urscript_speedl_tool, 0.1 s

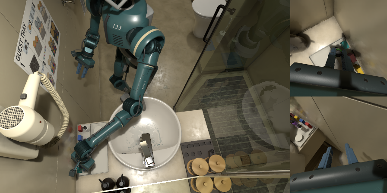R -370 930 580, -42 74 -53, -79 0 62, 35. L -298 998 44, -23 92 -32, -83 -2 56, 17. Base. Camera 1912, 3 91 42, 100 -3 0

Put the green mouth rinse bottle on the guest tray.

speedl(in_tool([0.000, 0.000, 0.000, 0.00, 0.00, 0.00]), a=5) # right
rq_move(173) # right
speedl(in_tool([-0.022, -0.002, -0.205, -0.02, 0.01, 0.08]), a=5) # left
rq_move(228) # left
set_base([0.000, 0.000, 0.00])
